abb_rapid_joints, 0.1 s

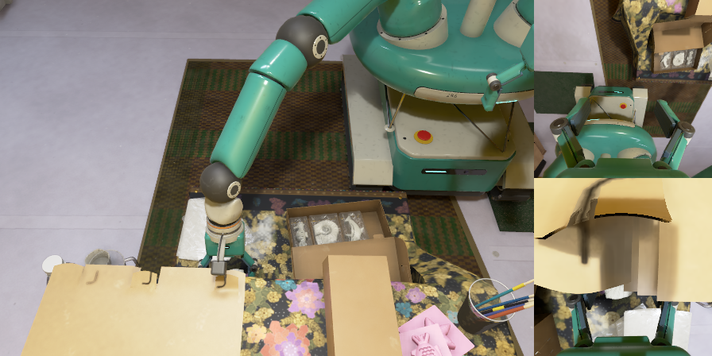R joints 39 75 38 -3 40 -43, 615 -541 17, 34 2 -94, 5 -100 0, 76. L joints -38 44 78 -16 71 45, 470 -70 363, 0 0 -100, 0 -100 0, 96. Torso joints 79. Camera 996 -440 834, -62 -3 -78, -4 100 -1
T_ROB_R: MoveAbsJ [38.6,75.5,37.6,-2.6,39.8,-43.5], vmax, fine, tool0;
T_ROB_R: g_MoveTo 75.9;
T_ROB_L: MoveAbsJ [-37.8,43.7,78.1,-16.5,71.5,44.9], vmax, fine, tool0;
T_ROB_L: g_MoveTo 96.0;
Set_torso [79.1];

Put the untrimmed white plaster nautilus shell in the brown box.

T_ROB_R: MoveAbsJ [38.6,75.5,37.3,-2.5,40.2,-43.5], vmax, fine, tool0;
T_ROB_R: g_MoveTo 35.9;
